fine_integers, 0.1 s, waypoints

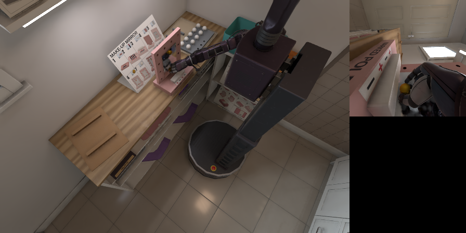R 504 -36 876, 74 25 -62, -2 94 35, 16, tips 12 18 103, 15 58 105, 6 37 57, -8 33 51, -18 33 46. Base. Camera -22 556 1817, 29 -32 -90, -79 -61 -4
50400,-3572,87550,1599,22718,4225,1621,1200,1840,10345,1489,5775,10468,566,3667,5677,-818,3332,5081,-1818,3326,4619,0,0,0

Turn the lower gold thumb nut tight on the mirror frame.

50452,-3495,87596,108,22981,907,1744,1200,1640,10445,1389,5675,10468,567,3670,5707,-835,3353,4987,-1751,3319,4595,8,-67,1
